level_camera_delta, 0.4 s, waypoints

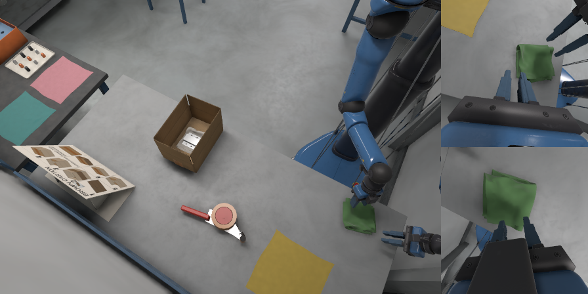R 517 1165 285, 0 97 -22, -98 -4 -19, 38. L 584 1142 145, -59 77 25, 39 0 92, 19. Base. Camera 1239, -4 90 43, 100 5 0

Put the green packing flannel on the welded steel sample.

R481504492512527489507 L500500500 B500500500
